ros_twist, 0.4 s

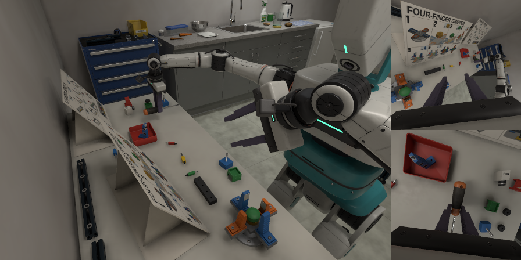R 397 -712 75, -1 -11 -99, 0 -99 11, 27. L 425 -75 321, 9 -75 -66, -12 -66 74, 55. Base. Camera 726 263 636, -40 -71 -57, -86 50 -2

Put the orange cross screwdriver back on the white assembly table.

right_twist: {linear: {x: -0.003, y: -0.027, z: -0.116}, angular: {x: -0.04, y: -0.01, z: -0.09}}
right_gripper: {position: 0.000}
left_twist: {linear: {x: 0.000, y: 0.000, z: 0.000}, angular: {x: 0.00, y: 0.00, z: 0.00}}
left_gripper: {position: 0.055}
cmd_vel: {linear: {x: 0.000, y: 0.000}, angular: {z: 0.000}}
